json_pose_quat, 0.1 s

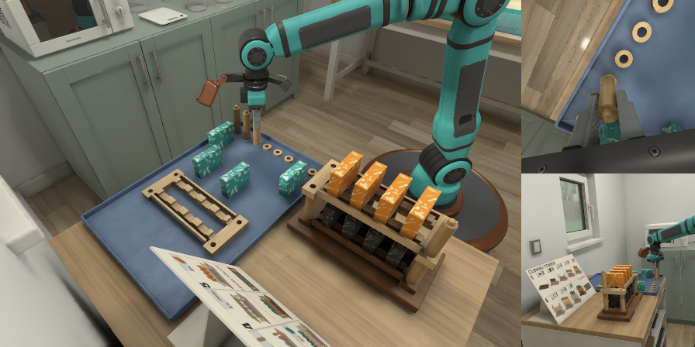R 609 -439 885, 0 0 -100, 67 74 0, 21. Camera 1153 128 1436, -50 -51 -70, -71 71 -1
{"arm": {"position": [0.609, -0.439, 0.885], "rotation": [0.000, 0.359, 0.933, -0.002], "gripper": 0.021}}

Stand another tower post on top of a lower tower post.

{"arm": {"position": [0.610, -0.435, 0.903], "gripper": 0.000}}
